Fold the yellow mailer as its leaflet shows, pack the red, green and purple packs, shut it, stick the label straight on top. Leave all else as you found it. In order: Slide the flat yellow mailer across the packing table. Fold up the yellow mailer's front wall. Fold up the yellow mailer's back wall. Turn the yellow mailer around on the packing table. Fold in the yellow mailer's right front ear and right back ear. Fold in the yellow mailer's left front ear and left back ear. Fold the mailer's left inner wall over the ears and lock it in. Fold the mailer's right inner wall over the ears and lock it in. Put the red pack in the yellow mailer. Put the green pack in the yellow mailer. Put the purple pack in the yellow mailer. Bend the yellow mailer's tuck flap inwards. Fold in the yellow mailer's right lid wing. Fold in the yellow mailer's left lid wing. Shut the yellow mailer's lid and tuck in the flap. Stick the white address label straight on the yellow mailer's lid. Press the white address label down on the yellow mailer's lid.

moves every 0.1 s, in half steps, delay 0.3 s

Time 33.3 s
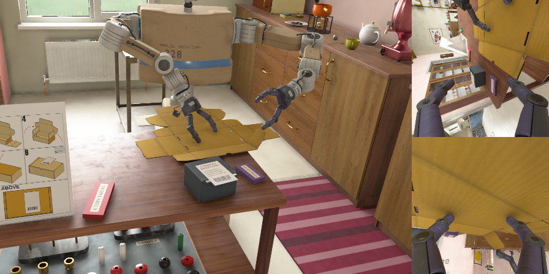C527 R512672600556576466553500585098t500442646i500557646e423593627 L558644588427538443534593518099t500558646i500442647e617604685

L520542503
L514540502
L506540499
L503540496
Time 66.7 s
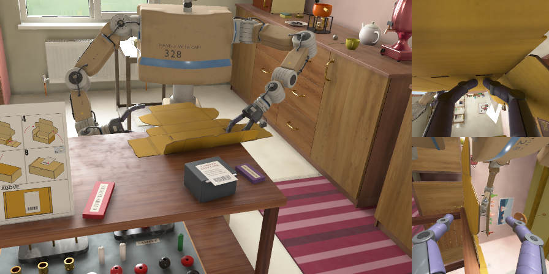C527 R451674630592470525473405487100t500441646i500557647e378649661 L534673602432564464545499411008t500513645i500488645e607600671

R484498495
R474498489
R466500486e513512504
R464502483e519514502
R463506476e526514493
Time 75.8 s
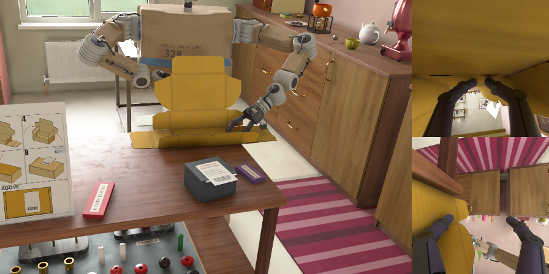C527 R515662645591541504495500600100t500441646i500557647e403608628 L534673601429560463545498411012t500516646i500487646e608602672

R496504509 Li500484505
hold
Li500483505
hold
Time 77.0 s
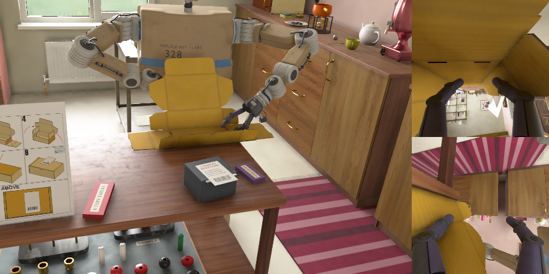C527 R503663650591541504496500600100t500441646i500557647e393610631 L533665603430562464542495409055t500531648i500459649e609597673

R413498471500524500500e410506569 L491462469459552465500i500505499
R408498469498520501500 L492474475461552464500
R407496467 L492482480463552467500
R402494467501504502500 L493488481464552469500e461488477
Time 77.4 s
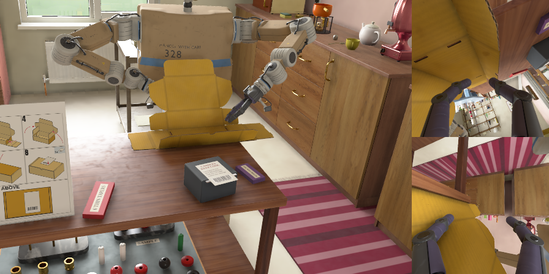C527 R487663645591541493508500600100t500441646i500557647e374612641 L531653596434568469506464407032t500524646i500476647e602585668

R395492466502502504500 L494492483463554472500e461494477
R393492467501500506500 L492492484466556473500e459496476
R394490469501500506500 L492492484466556473500e454494476
R400490468501500506500 L492494484468556474500e449498475
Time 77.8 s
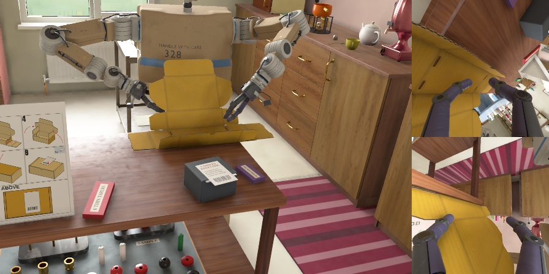C527 R467662638590541486515500599100t500441646i500558647e357608658 L530650591440575474463445425030t500524646i500477647e593579664

R408490471501498506500 L494498485471556474500e444500475
R424490470501496506500 L494496483471558474500e441498477
R433490467502496508500 L495496482471560474500e438506476
R447492453500494509500 L494496485470562477500
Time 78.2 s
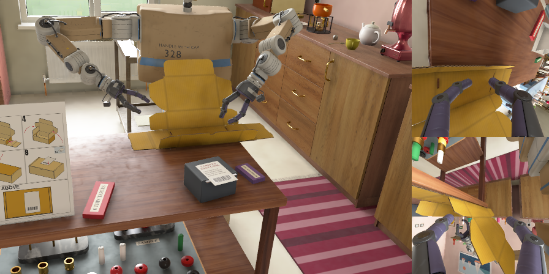C527 R447661632589544486516500599100t500441646i500558647e347604676 L528649588444580478432441456030t500524646i500477647e584578659

R458492441501490511500 L493498486471562479500
R470490423499486512500 L495498487470560482500e450514485
R477490408499484512500 L495498487471560483500
R487492396499480512500 L496500488470560486500
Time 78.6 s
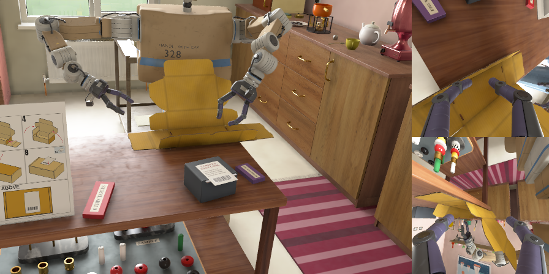C527 R432659623587549490512500599100t500441646i500558647e346603681 L527649584451586484413451506030t500524646i500477647e573578655

R498494391500478513500 L497500490467560488500
R509492387500478513500 L496504493466560491500
R516492391498478514500 L497504495470558493500
R514492427 L499502498480538497500
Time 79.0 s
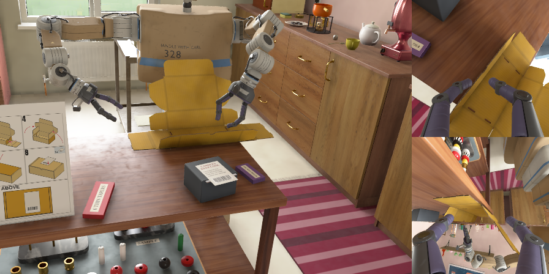C527 R427658604583555501499500600100t500441646i500558647e353599662 L525649580455588486421468552030t500524646i500477647e565579653

R508494471498494505500 L501498502490516498500
hold
hold
R502498504498502501500
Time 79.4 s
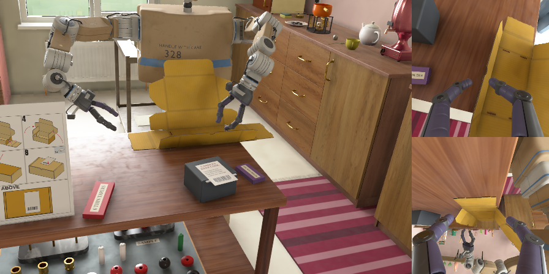C527 R429658586578561511487499599100t500441646i500558647e375594640 L525650578454588486442482579030t500524646i500477647e563580652

hold
L505500504
L505500506
L505498506
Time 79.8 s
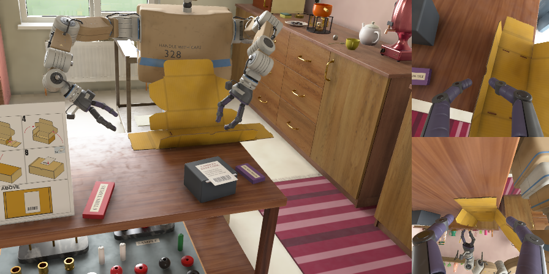C527 R429658586578562511487500599100t500441646i500558647e376594639 L525650579454588485442483580030t500524646i500477647e564580653

hold
hold
hold
L503514510503494501500t500497499i500503499
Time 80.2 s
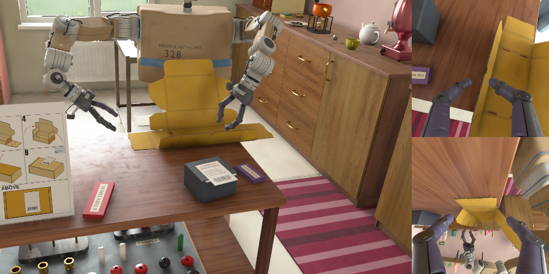C527 R429658585578562510487500599100t500441646i500558647e375594639 L525650579454588485442483580030t500524646i500477647e564580653

L503528514505490502500t500490497i500513496
L503532514505490502500t500496499i500505499
L503530514504494503500t500491497i500514495
L500528513t500499500i500502500
L498524514500502500500t500503502i500495503
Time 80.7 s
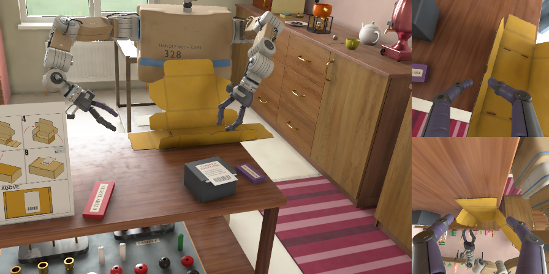C527 R429658586578562510487500599100t500441646i500558647e375594639 L525653580454588485439481577022t500520645i500481646e565581653

L497522513497506499500i500492504
L499518512495508498500
L500510509
Li500499500
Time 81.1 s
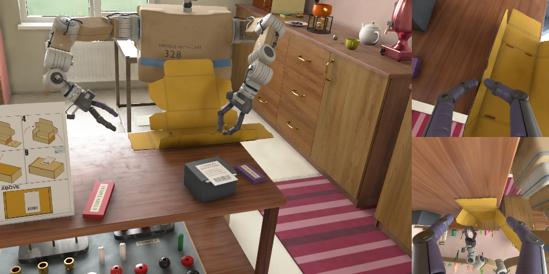C527 R429658586578562510487500599100t500441646i500558647e375594639 L525659581454587485438479575009t500515644i500489644e567582652

hold
hold
hold
hold
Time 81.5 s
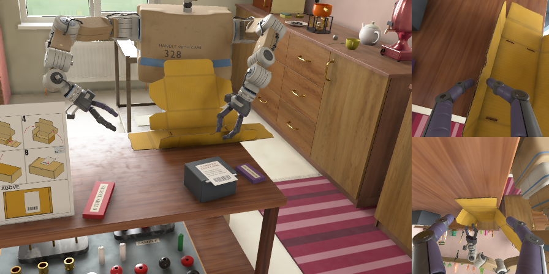C527 R429658586578562510487500599100t500441646i500558647e375594639 L525662583454587485440482578021t500519646i500481647e567583652

hold
L500496504
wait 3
Lt500495500i500505500
hold
Lt500495500i500506500
Lt500495500i500506500
Lt500495500i500506500
Lt500495500i500506500
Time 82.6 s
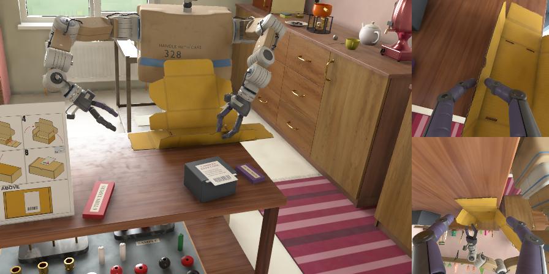C527 R429658586578562510487500599100t500441646i500558647e375594639 L525662583454587485440482578014t500516646i500484647e567583652

Lt500495500i500506500
Lt500499499i500503499
Lt500492496i500514493
Lt500484491i500524485
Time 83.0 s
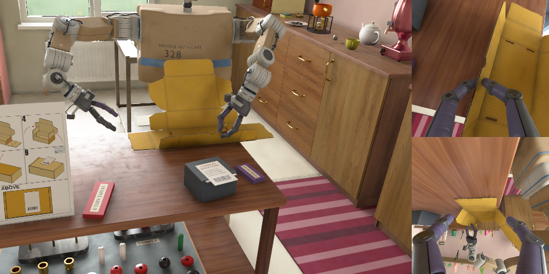C527 R429658586578562510487500599100t500441646i500558647e375594639 L525662583454587485440482578002t500510646i500491647e567583652

Lt500479488i500530481
Lt500480489i500529482
L502498508503494501500
L504498516507484501500
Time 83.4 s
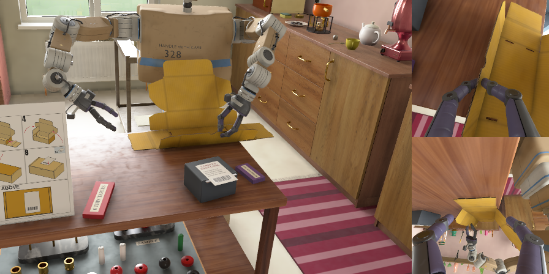C527 R429658586578562510487500599100t500441646i500558647e375594639 L525662583454587485440482578000t500508645i500493646e567583652

L507496523513476503500
L507496528515472503500
L507496530517470502500
L508498532521470501500e515502503
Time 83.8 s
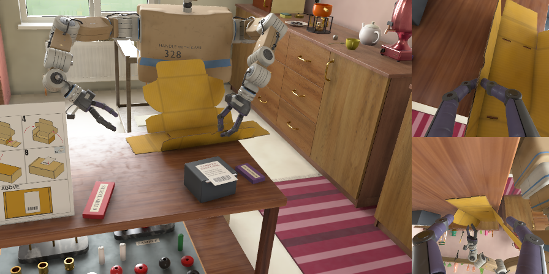C527 R429658586578562510487500599100t500441646i500558647e375594639 L525662584454588485435479573000t500507645i500493646e568582653

L507496535522472500500e512508501
L506498538524470499500
L503498537523470497500
L501496538522468495500
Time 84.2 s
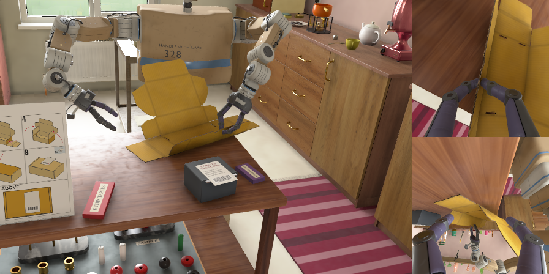C527 R429658586578562510487500599100t500441646i500558647e375594639 L526662589456589486423470557000t500507645i500494646e573579654

L500496538521470493500e500500500
L500496540521468493500
L496498540520468492500
L492496542519468493500
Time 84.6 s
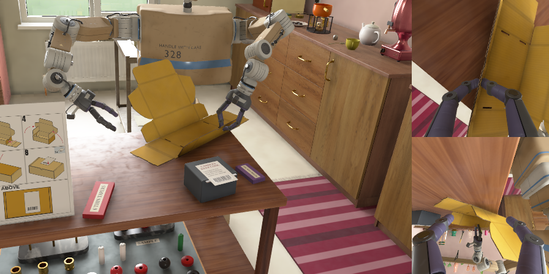C527 R429658586578562510487500599100t500441646i500558647e375594639 L527662597460591492412464531000t500507645i500494646e575578656

L488498542518468491500
L488498542516468492500
L486498543516466492500
L488498542514466493500
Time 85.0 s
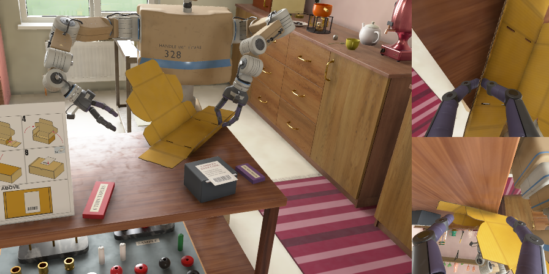C527 R429658586578562510487500599100t500441646i500558647e375594639 L526662605466594496406466505000t500507645i500493646e576577656

L487498540514464493500
L488498538512464492500
L488498538510464493500
L489498535509464495500
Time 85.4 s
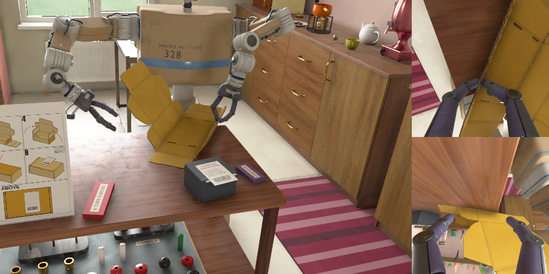C527 R429658586578562510487500599100t500441646i500558647e376594639 L523662613472596498406472479000t500507645i500493646e577576657

L488498533507462496500
L488498533507462496500
L485498532506462499500
L482498532503462501500
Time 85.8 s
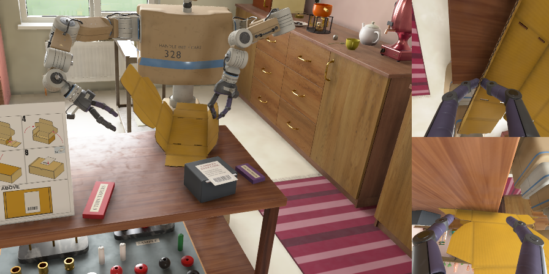C527 R429658586578562510487500599100t500441646i500558647e376594639 L520662619476597497412477457000t500507645i500493646e577576657

L480498531503462501500
L479498529502462499500
L476500528503462501500
L475500526502462504500
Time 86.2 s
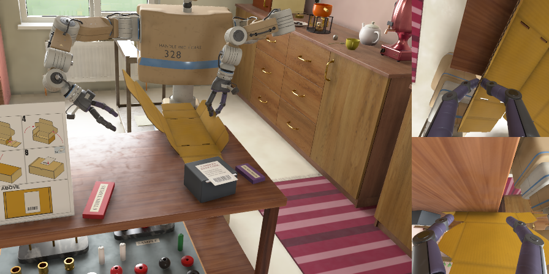C527 R429658586578562510487500599100t500441646i500558647e376594639 L517662626479597492429479433000t500507645i500493646e578576657

L476498524501462506500e484500495
L475498522501462506500
L474498520500462509500
L474500516501462511500
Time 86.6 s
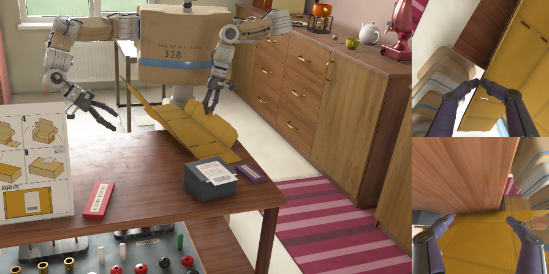C527 R428658586578562510487500599100t500441646i500558647e376594639 L513662630480597487447479418000t500507645i500493646e575577656

L477498512501464511500
L479498507502464513500
L479498504501464515500
L480500501501464515500t500482491i500530481
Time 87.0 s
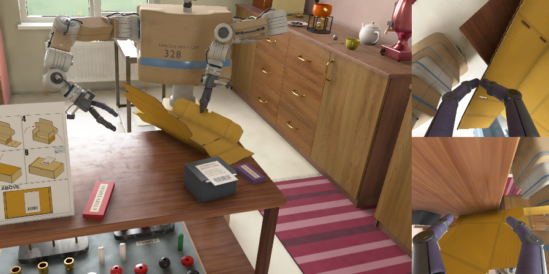C527 R429658586578562510487500599100t500441646i500558647e376594639 L506662634479596481475476406000t500507645i500493646e571577655

L481498498501464515500
L481498494504464516500
L484498490504464516500
L485500488504464516500
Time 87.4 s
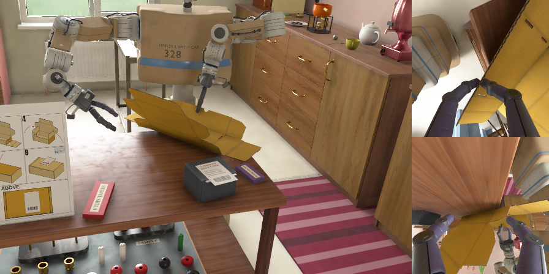C527 R429658586578562510487500599100t500441646i500558647e376594639 L502662634477594475502475403000t500507645i500493646e569579654

L487500484506466515500
L488498481506466515500
L489498479507466514500
L491498482506470512500
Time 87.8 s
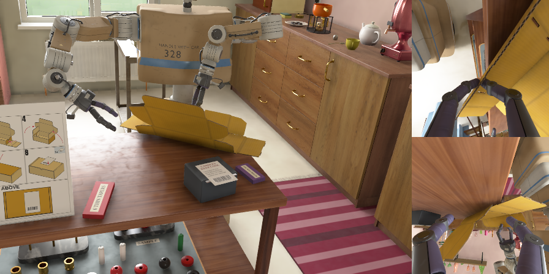C527 R429658586578562510487500599100t500441646i500558647e376594639 L498662631474592471528478407000t500507645i500492647e567581653

L494498483505474511500e495504498
L495498482505478509500
L494498480506478508500
L496500479506478508500
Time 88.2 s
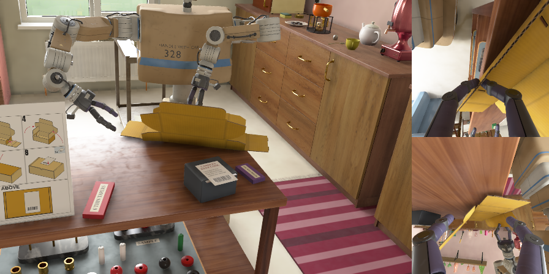C527 R429658586578562510487500599100t500441646i500558647e376594639 L496662626474591469550485415000t500507645i500492647e565583652

L495500478506476508500i500532480
L498498479506478508500
L498498483505482506500
L500498491
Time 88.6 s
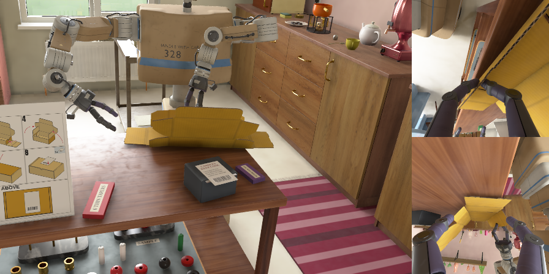C527 R429658586578562510487500599100t500441646i500558647e376594639 L495662622476592468563490423000t500507645i500492647e562583652

hold
hold
L500498504500496504500
L498498505500492504500
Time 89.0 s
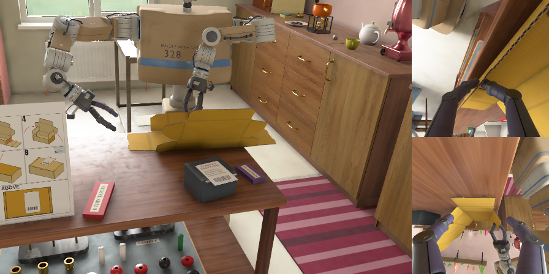C527 R429658586578562510487500599100t500441646i500558647e376594639 L494662618478592469571493430000t500507645i500492647e560584651

L498498505499492503500
L498498505499492503500
L498498505500492504500t500483491i500532478
L498498505500492504500
L500500504499494503500
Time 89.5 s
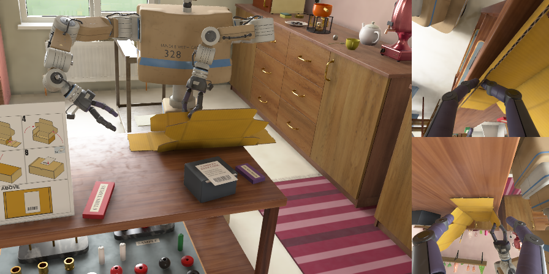C527 R429658586578562510487500599100t500441646i500558647e376594639 L494662619479592468573494432000t500507645i500492647e559584651

hold
hold
L501498502
Rt500494500i500507500 Lt500488494i500526485
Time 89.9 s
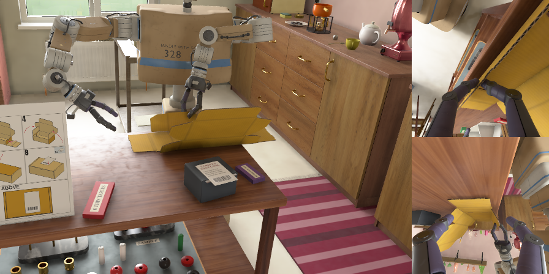C527 R429658586578562510487500599100t500441646i500558647e376594639 L493662619481592467577494436000t500507645i500492647e557583651

Rt500485500i500519498 Lt500496498i500509496
Rt500473492i500529491 Lt500501500i500499500
Rt500468483i500536482 Lt500503500i500497500
Rt500474483i500527484 Lt500505500i500496499
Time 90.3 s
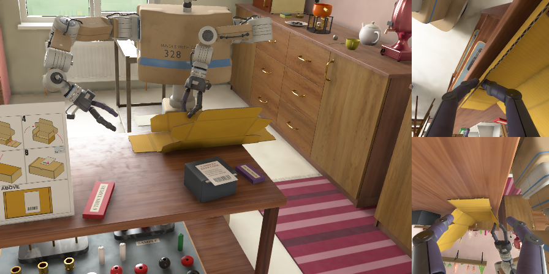C527 R429658586578562510487500599103t500440646i500559647e376594639 L493662619481592467577493437000t500507645i500492647e557583651

Rt500484487 Lt500519501i500483499
Rt500494494 Lt500535500i500469497
Lt500538500i500463498
Lt500532500i500467500
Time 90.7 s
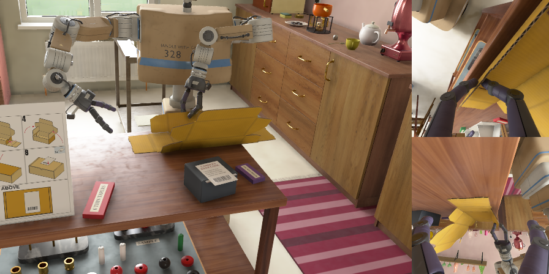C527 R429658586578562510487500599126t500408635i500592636e376594639 L493662619480592467577494437004t500509645i500489648e558584651

Lt500517500
hold
Li500497500
hold
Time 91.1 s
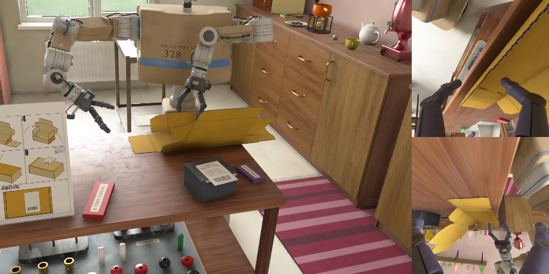C527 R429658586578562510487500599126t500398626i500602629e376594639 L493662619480592467577494437074t500547646i500456646e558584651

hold
R504498503 L500494504
R514502502500498500500 L497474513
R526506498500494500500 L495454521
R532506497500494500500 L498450517e497456513
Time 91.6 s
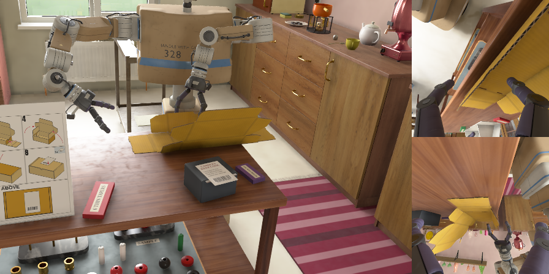C527 R429658586578562510487500599126t500398626i500602629e376594639 L493662619480592467577494437100t500558646i500442647e558584651

R534506496500494500500 L505458506e500458513
R532506497498494501500 L524468481505494502500e514472511
R532508497500494500500 L543476457511490503500
R532508497500496500500 L561484439511484503500
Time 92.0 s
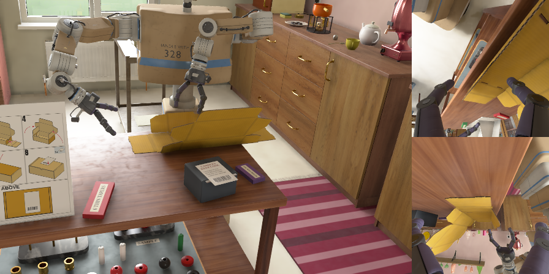C527 R433659585578561513483500599126t500398626i500602629e379595637 L492654622480592466577494437100t500558646i500442647e558578652

R532508497500496500500 L567492434508478503500
R532508497498494501500 L570502435504468500500
R532506497498494501500 L568512440504460498500
R533506499500494500500 L566528448504452498500
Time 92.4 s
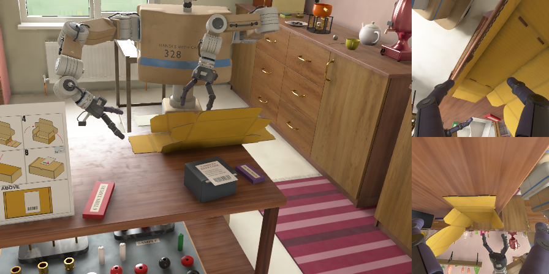C527 R440662583577561516479500598126t500398626i500602629e385597633 L501650612481594471582499443100t500558646i500442647e562575654

R533508499500494500500 L560544455504450498500
R530508498500494500500 L551562467504450498500
R530508498 L542574476504452498500
R530508498500496500500 L528568488502468499500
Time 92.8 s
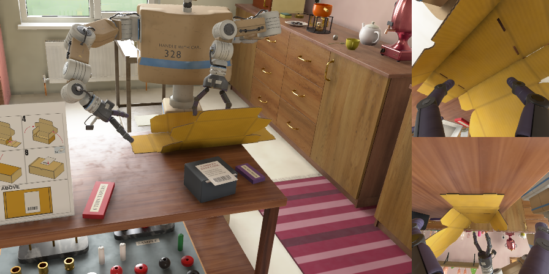C527 R445663582576562519476500597126t500398626i500602629e391599631 L514654601488595470594501466100t500559646i500442647e564578653

R532506497498494501500 L512550496499488498500
R533506499498494501500 L503534501
R530506501500494500500 L501522502
R519502502 L502512504
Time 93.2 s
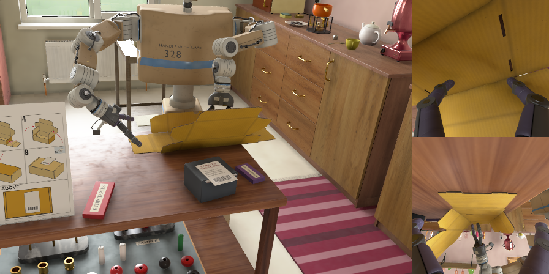C527 R452666581575562523471499596126t500398626i500602629e399602628 L522669595499596471600500497100t500559646i500442647e561587651

R509500504 L503508505500500500500
Li500502501
Lt500500501
hold
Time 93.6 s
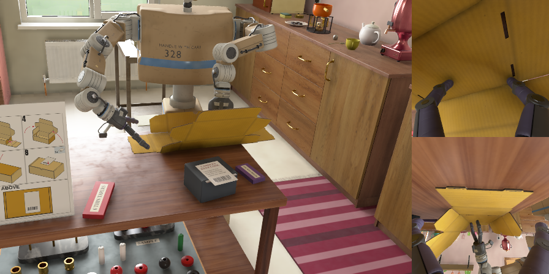C527 R457668580574562526468499595126t500398626i500602629e407606627 L522672595499596470600501497101t500558646i500440646e561590650

Li500502501
R503494505
R504494507 Li500503501
hold
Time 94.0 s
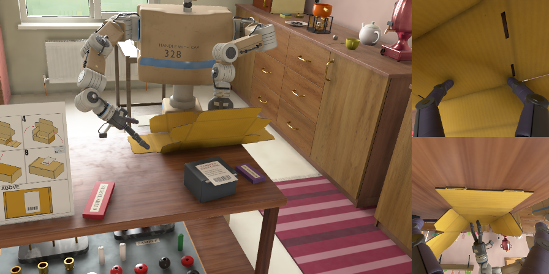C527 R457668580575562525468500595126t500398626i500602629e407606627 L522672595499595470600500497101t500559646i500441646e561590650

hold
hold
R501496506 L504508507 B501499500
R502496513 L504508512i500504501 B503498501
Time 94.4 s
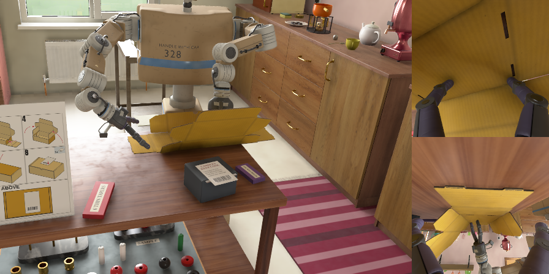C527 R457667580575562525468500595126t500398626i500602629e407605627 L522672595499595470600500497101t500559646i500441646e561590650

R501496520499502498500 L504508516 B506496503
R501498524 L504508521502502499500t500499500 B508495504
R501496524500502500500 L502508521e507500501 B509494504
R503496519 L503508519i500504501e503498501 B508495503
R503496514 Li500504501
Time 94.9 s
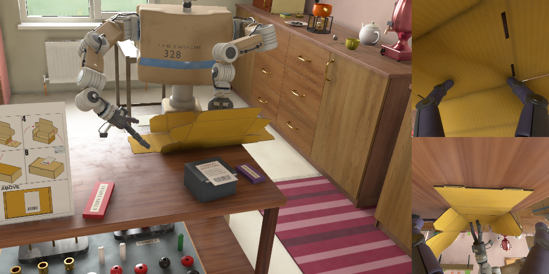C527 R457667580575561525468500595126t500398626i500602629e403604626 L522672595499595470600500497101t500559646i500441646e562590649

hold
L504508507t500497500
Lt500497501
hold
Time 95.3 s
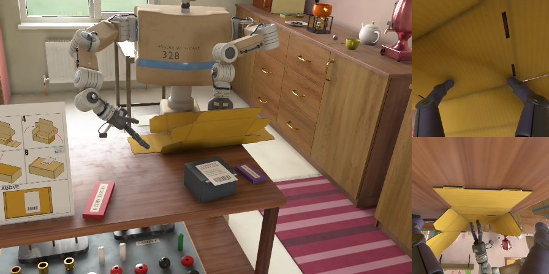C527 R457668580575561525468500595126t500398626i500602629e397602623 L522672594499596470600501498101t500560646i500442646e563589647

Li500505502
hold
hold
Lt500497500
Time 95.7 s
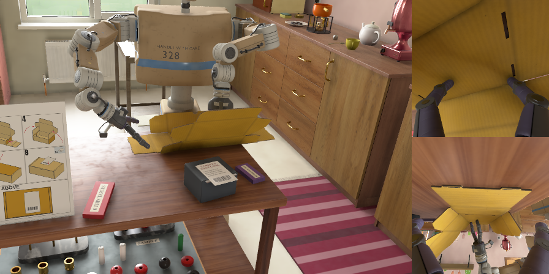C527 R457667580575561525468500595126t500398626i500602629e397602623 L522672594499595470600500498101t500559646i500441646e563589647

hold
Lt500496501i500506501
R503500505500502500500 L501498502500500500500t500493501i500511501
R513508511500514500500 L501500502t500490501i500515501
R523514519500524500500 L501502502
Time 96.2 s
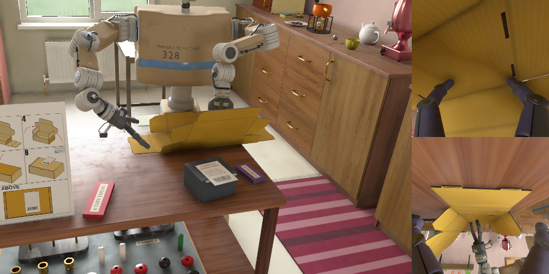C527 R457667580575561525468500595126t500398626i500602629e397602623 L522672594499595470600501498101t500559646i500441647e563589647

R528510524498522501500 Lt500496500i500505500
R531508520498512501500 L501504506t500499500i500501500
R531506516500506500500 Lt500502500i500498500
R526504511 Li500497500
